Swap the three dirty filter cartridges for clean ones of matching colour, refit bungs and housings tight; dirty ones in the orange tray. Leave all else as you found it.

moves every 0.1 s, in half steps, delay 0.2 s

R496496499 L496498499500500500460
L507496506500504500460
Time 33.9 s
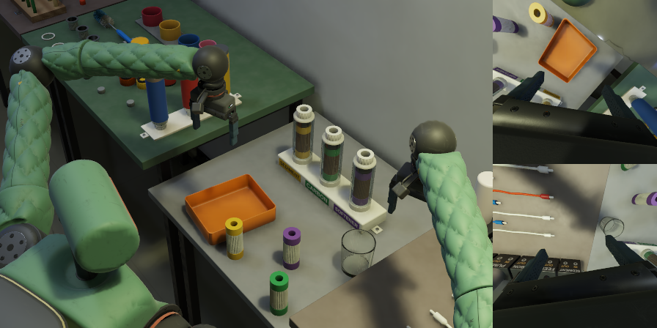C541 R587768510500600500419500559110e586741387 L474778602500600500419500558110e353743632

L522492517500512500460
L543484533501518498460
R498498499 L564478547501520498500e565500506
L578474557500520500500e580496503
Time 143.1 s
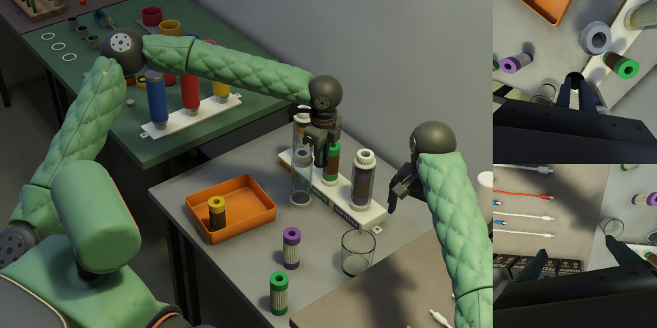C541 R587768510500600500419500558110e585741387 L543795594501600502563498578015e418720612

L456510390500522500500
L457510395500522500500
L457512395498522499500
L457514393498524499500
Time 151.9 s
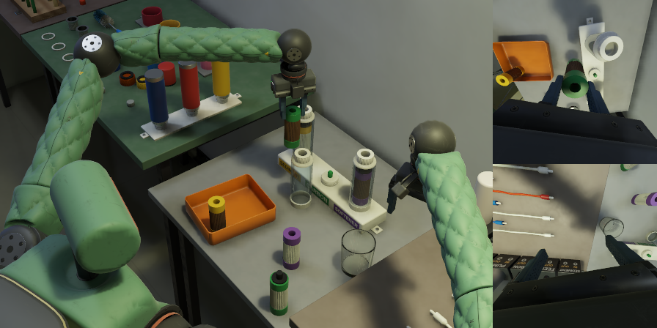C541 R587768510500600500419500558110e585741387 L524783628501600500597499524044e399729624

L395544467e416520518
L400544456e423520514
L407542447e431520510
L410542442e436518507
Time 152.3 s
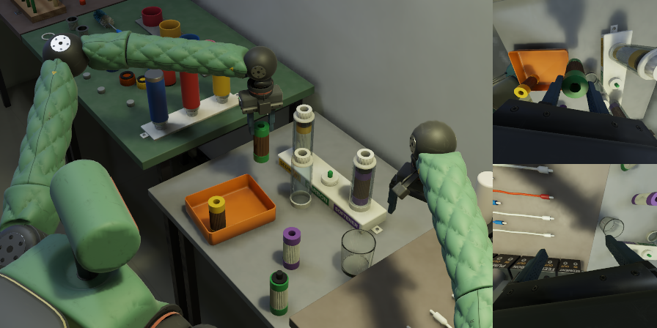C541 R587768510500600500419500558110e586741386 L502793623500600501597499524044e377732629

L417542442e440520506
L422542445e446522506
L444536462e467520505
L465528476e486516505
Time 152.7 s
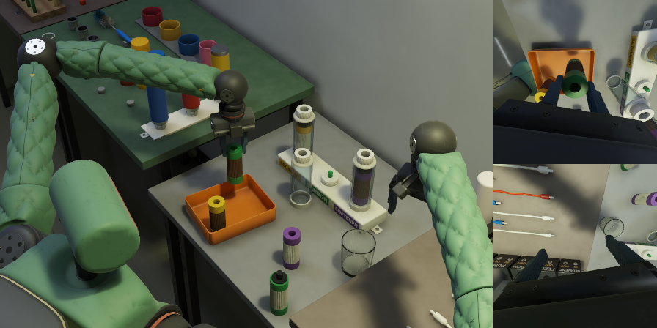C541 R587768510500600500419500558110e586741387 L484803611500600501597499524044e360735630

L485516487e501510504
hold
hold
hold
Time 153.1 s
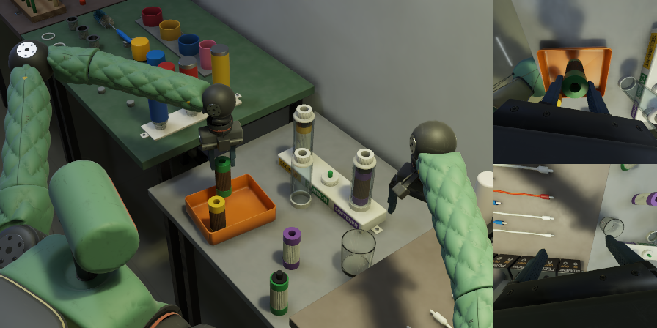C541 R587768510500600500419500558110e586741387 L478808607500600500597500524044e354737630

L496512501
L496528501
L498546499
L498554499
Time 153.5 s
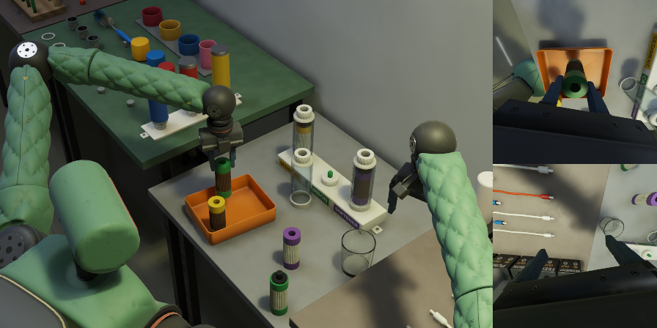C541 R587768510500600500419500558110e586741387 L478810607500600500597500524044e354738631

L498546499
L496528499
L496516499
L496510499
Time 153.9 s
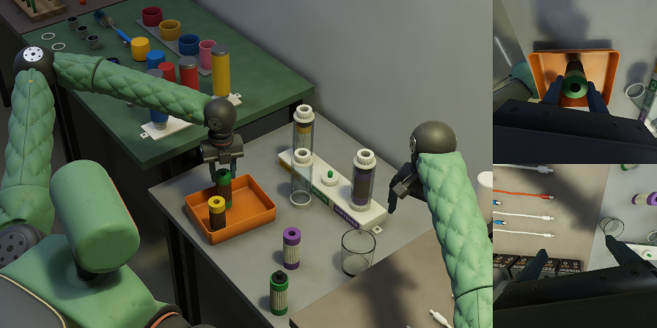C541 R587768510500600500419500558110e586741387 L478821607500600500597500524044e356742633

L498504499
hold
hold
L498498499
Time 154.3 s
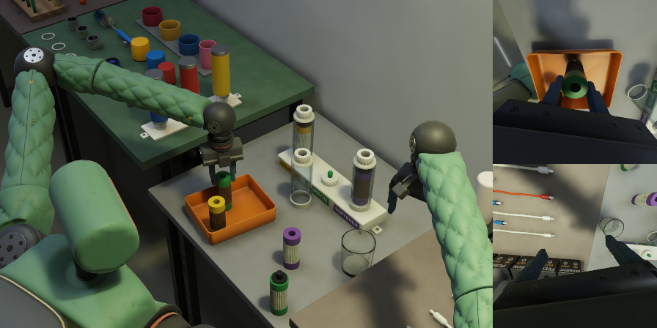C541 R587768510500600500419500558110e586741387 L478822607500600500597500524044e356744633

hold
hold
hold
hold
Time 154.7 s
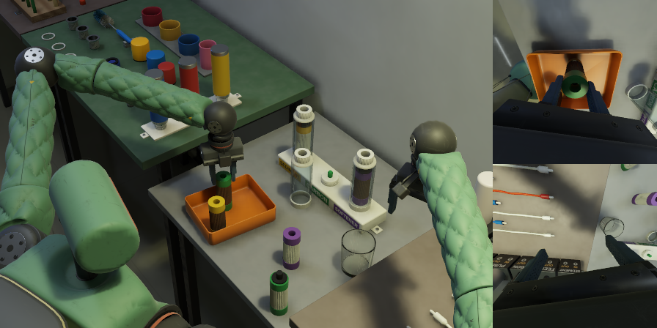C541 R587768510500600500419500558110e586741387 L478822607500600500597500524044e356744633

hold
hold
hold
hold
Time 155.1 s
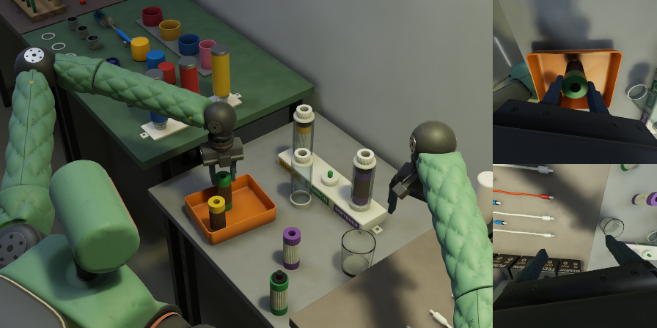C541 R587768510500600500419500558110e586741387 L478822607500600500597500524044e356744633

hold
hold
hold
L498498499500500500513
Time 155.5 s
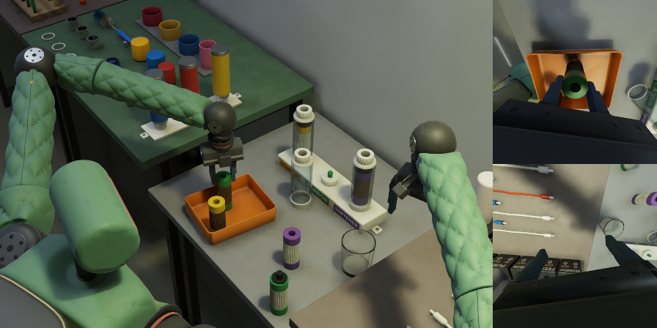C541 R587768510500600500419500558110e586741387 L478822607500600500597500524044e356744633

hold
hold
hold
L496496499
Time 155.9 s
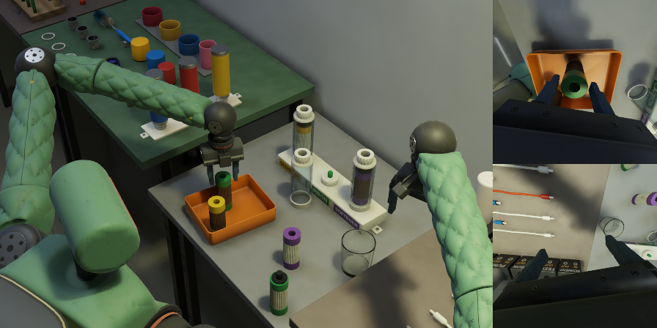C541 R587768510500600500419500558110e586741387 L478822607500600500597500524057e356744633

L496482499
L499468498500500500503
L504458485
L510458465
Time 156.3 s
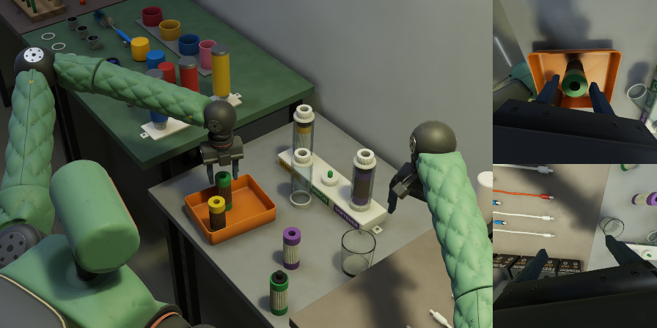C541 R587768510500600500419500558110e586741387 L478820607500600500597500524057e356743633

L521464439
L530472415e564472493
L535482402e575470492
L536488400e579474491
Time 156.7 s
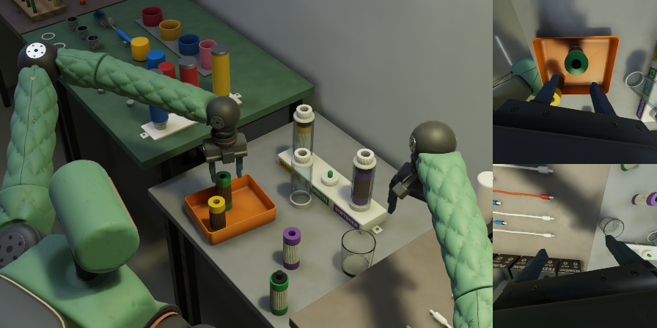C541 R587768510500600500419500558110e586741387 L481813597500600500597500524060e360739632

L537492398e584476488
L535492402e585478486
L536494400e590480483
L536496400e593480480
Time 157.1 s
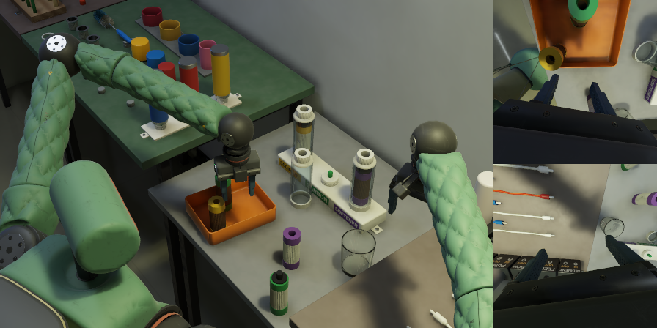C541 R587768510500600500419500558110e586741387 L488811579500600500597500524060e375732629

L537498396e596482475
L536498400e592484474
L535500402e596486468
L535498402e595486464
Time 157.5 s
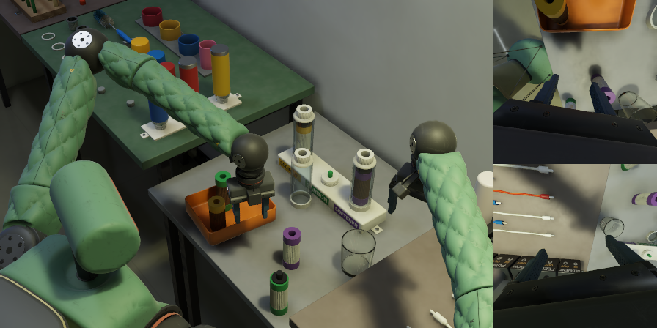C541 R587768510500600500419500558110e586741387 L498810554500600500597500524060e394726623

L536500400e596490460
L536500400e595490456
L535500404
L531500411
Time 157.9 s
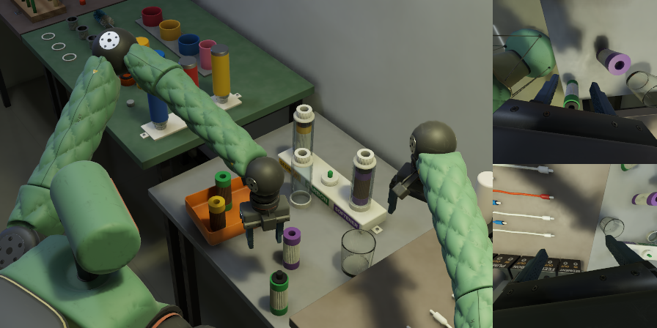C541 R587768510500600500419500558110e586741387 L506811534499600500597500524060e413721615

L523500434
L514498456
L506498477
hold
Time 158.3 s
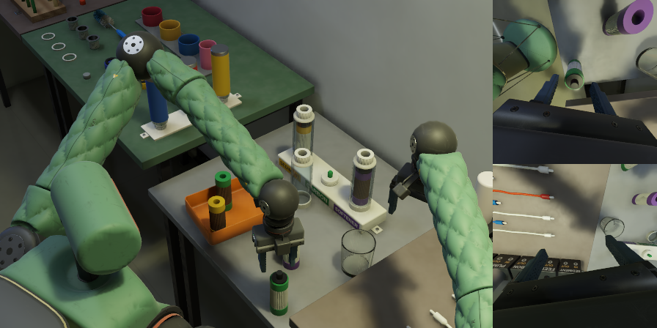C541 R587768510500600500419500558110e586741387 L512811517499600501597500524060e429718605

hold
hold
L498510499
L498524499
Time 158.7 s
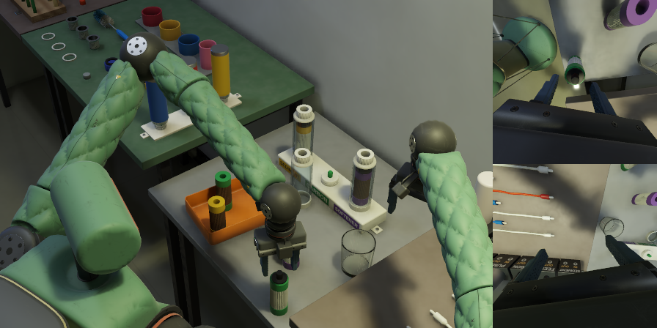C541 R587768510500600500419500558110e585741387 L513811515500600500597500524060e432718603

L498538501
L498544501
L496540499
L496526499
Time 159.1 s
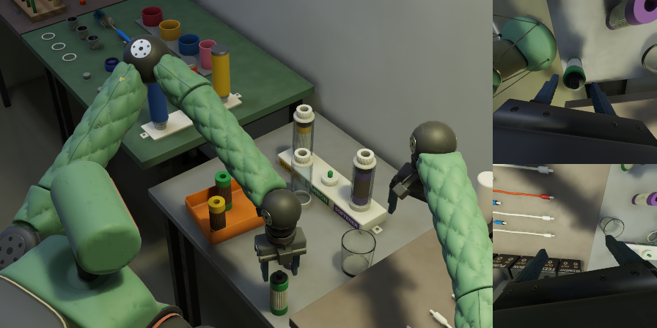C541 R587768510500600500419500558110e585741387 L513818515500600500597500524060e434720604

L496512499
hold
hold
L498496499499500498471
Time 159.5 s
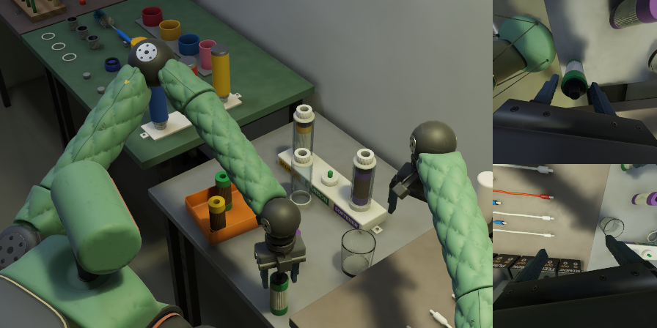C541 R587768510500600500419500558110e585741387 L513823515500600500597500524060e436723604

hold
L498496499500500500500
hold
hold
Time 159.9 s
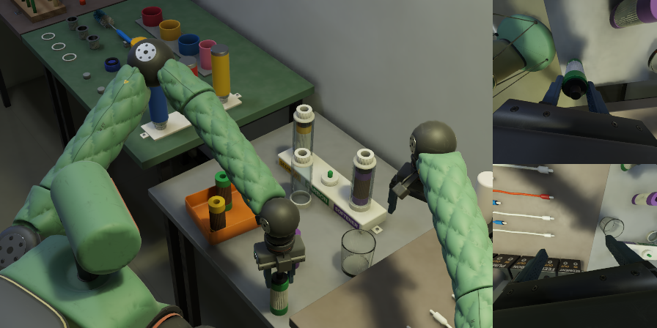C541 R587768510500600500419500558110e585741387 L513823515501600499597500524043e435723604

hold
hold
L498482501
L502466507
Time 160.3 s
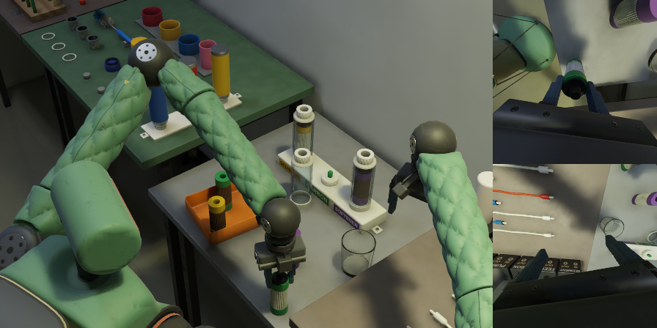C541 R587768510500600500419500558110e585741387 L513823515500600500597500524043e436723604

L519460528
L537466552
L553472571
L562474584
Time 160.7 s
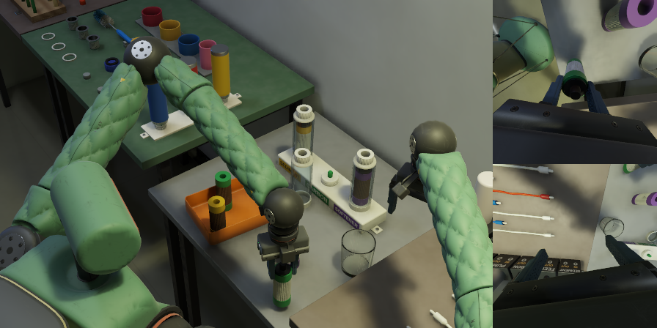C541 R587768510500600500419500558110e585741387 L516817519500600500597500524043e433721605

L563476586
L563478586
L561478587
L558478591
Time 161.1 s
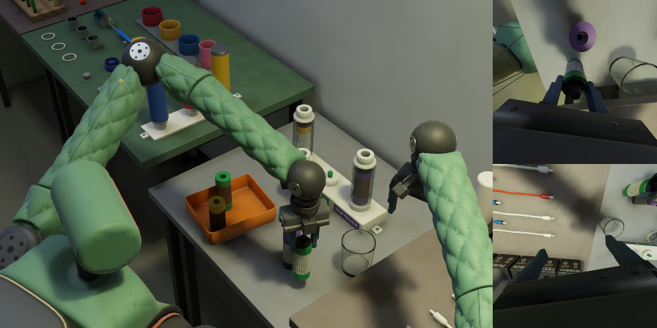C541 R587768510500600500419500558110e585741387 L530812537500600499597501524043e431725609

L553480594
L548480596
L541478601
L534478603
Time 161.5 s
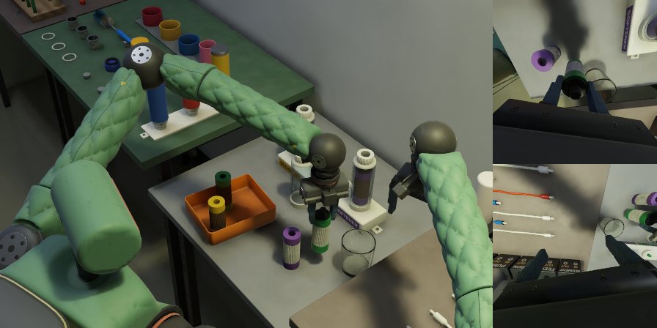C541 R587768510500600500419500558110e585741387 L543808556500600499597501524043e431729611

L527478605
L522478608
L515478610
L511480611e502520509
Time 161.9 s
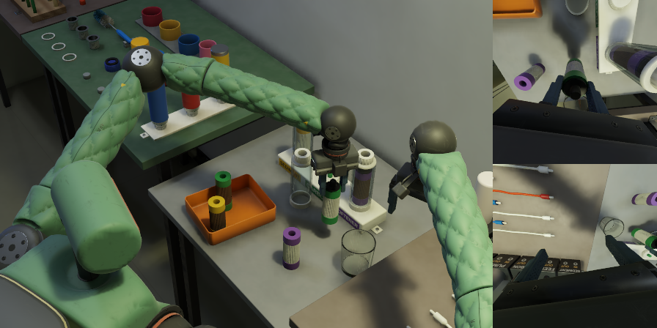C541 R587768510500600500419500558110e585741387 L550804578500600499597500524043e429733614

L507480610e502518507
L505480609
L504486607
L502490598
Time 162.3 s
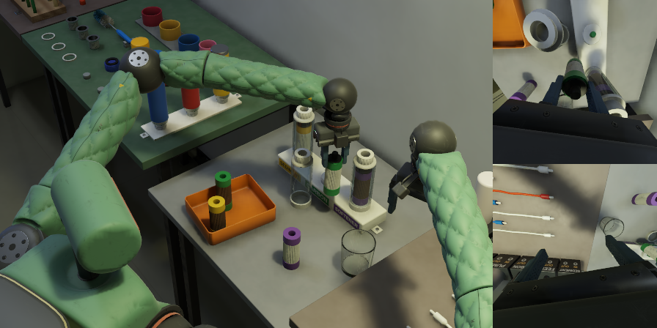C541 R587768510500600500419500558110e585741387 L553801602500600499597500524043e427736617

L502498575
L500502546
L499502518
hold
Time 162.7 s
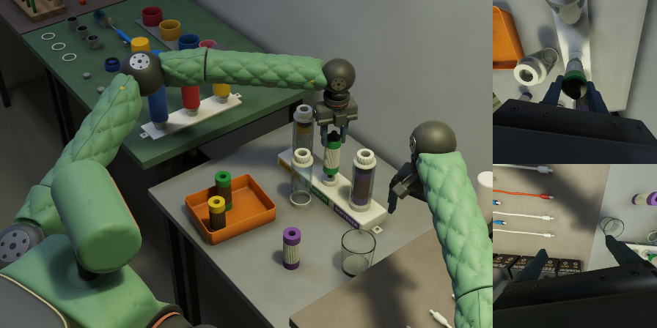C541 R587768510500600500419500558110e585741387 L554800620500600499597500524043e426739619

hold
L496498499
hold
hold
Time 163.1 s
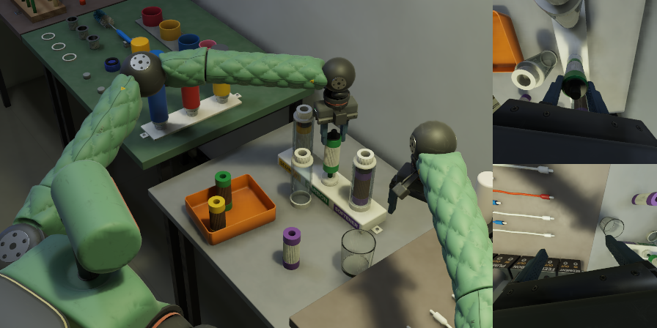C541 R587768510500600500419500558110e585741387 L554800622500600500597500524043e427740619

L498508499
L499520498
L499524498
L498520499
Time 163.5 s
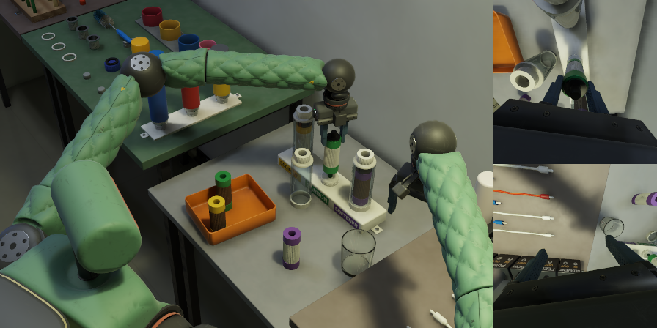C541 R587768510500600500419500558110e585741387 L554802622500600500597500524043e427741619

L496518501
L496526499
L496534499
L498544499
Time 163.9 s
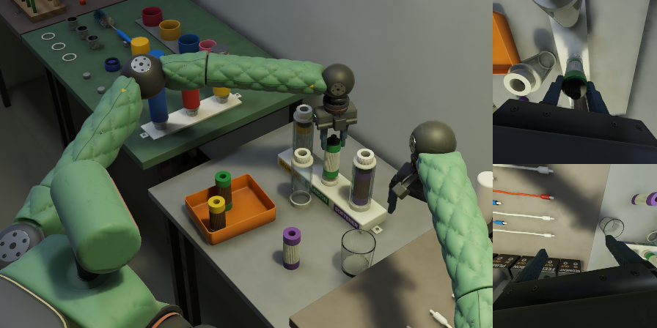C541 R587767509500600500419500558110e585741387 L554805622501600500597499524043e427742620

L498548499
L498550499
L498542499
hold
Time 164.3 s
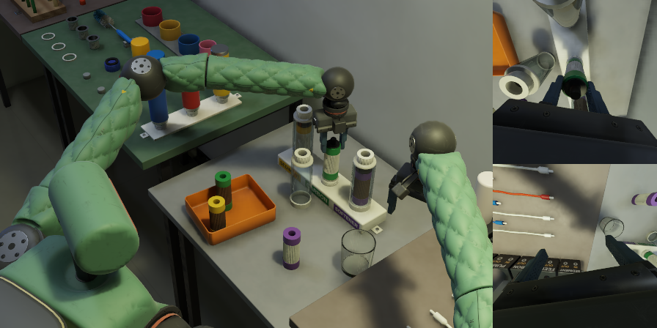C541 R587768510500600500419500558110e586741387 L554808622500600501597499524043e428744620

hold
L496516499
L496502499498500499516
L496500499
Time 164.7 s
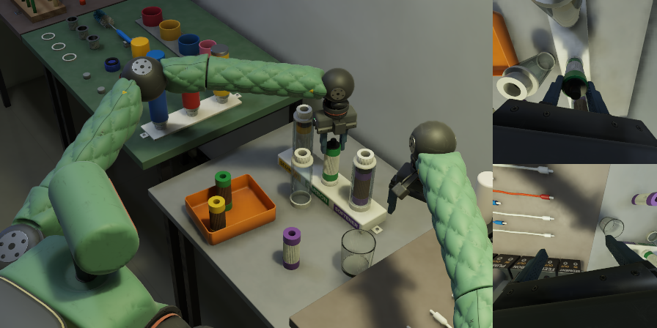C541 R587768510500600500419500558110e586741387 L555808622500600500597500524043e428745620

hold
L495494496
L495486496
L495476496
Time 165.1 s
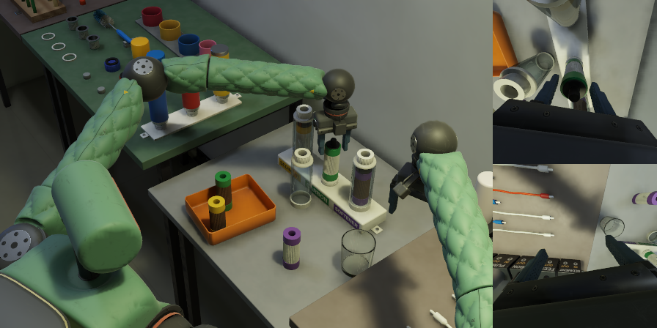C541 R587768510500600500419500558110e585741387 L555809622500600499597500524059e427745620

L496460499
L494442498
L484432491
L454446479e475470499
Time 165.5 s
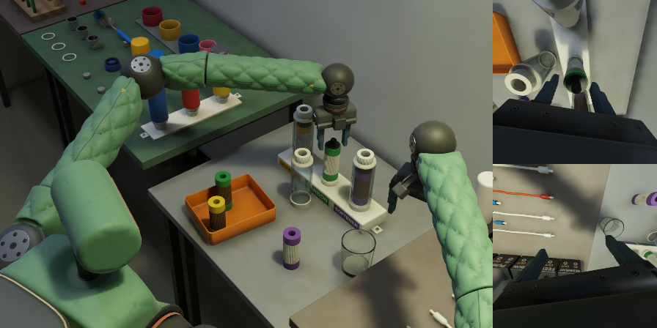C541 R587768510500600500419500558110e585741387 L554803622500600499597500524059e427743620

L427470465e451474511
L414492459
L416508460
L436518470
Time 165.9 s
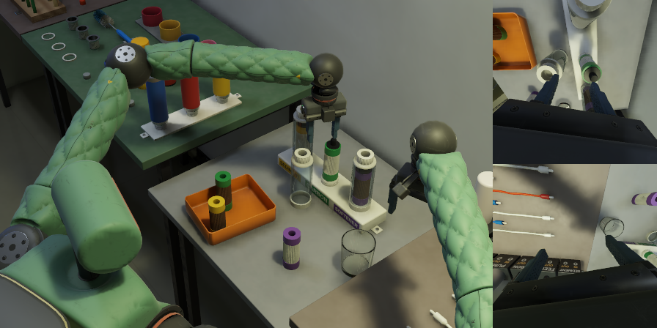C541 R587768510500600500419500558110e585741387 L544794616501600500597499524059e418735620

L464520482
L484514491
L492504498
hold
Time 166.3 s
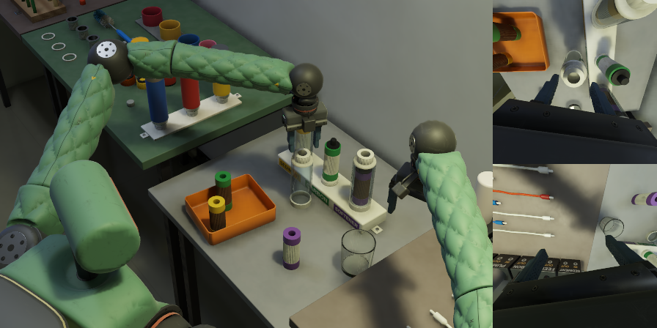C541 R587768510500600500419500559110e585741387 L533797611501600500597499524059e407734624

hold
hold
hold
L498514499
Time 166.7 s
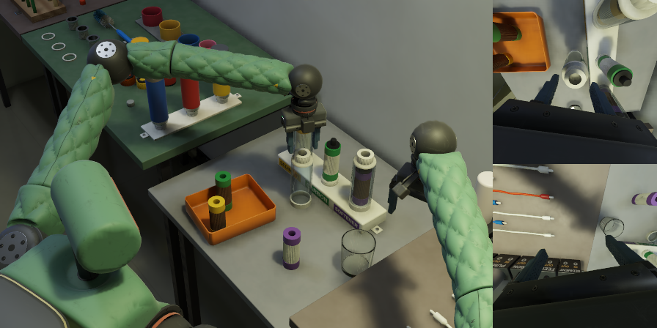C541 R587768510500600500419500558110e585741387 L532798611500600500597500524059e406734625

L498530499
L498536501
L498528501
L496516499
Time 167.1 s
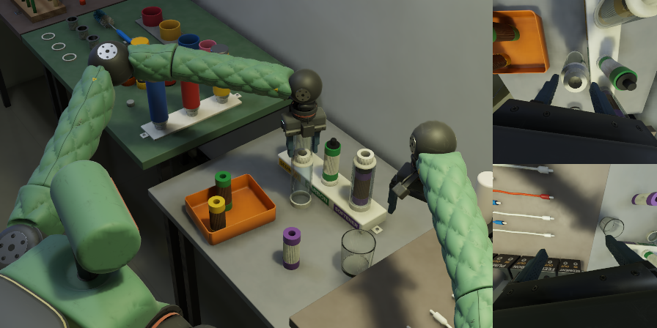C541 R587768510500600500419500558110e585741387 L533802611500600499597500524059e406736625

hold
hold
L498496499502500501470
hold
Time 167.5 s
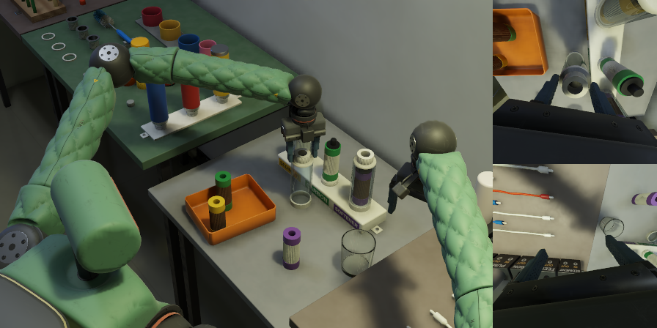C541 R587768510500600500419500558110e585741387 L532806611500600499597500524059e406738626

hold
L496498501
hold
hold
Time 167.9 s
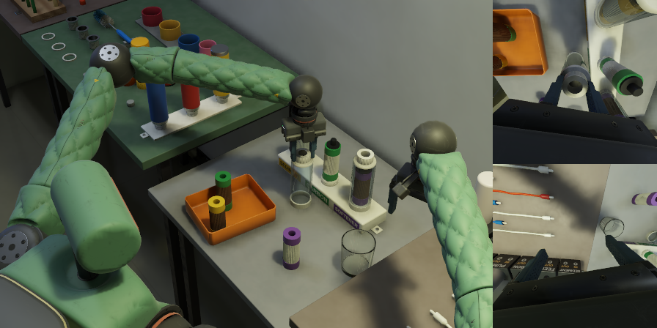C541 R587768510500600500419500558110e585741387 L533806611500600500597500524042e407737626

hold
L496484499500486500500
L496468499500470500500
L498444499500464500500
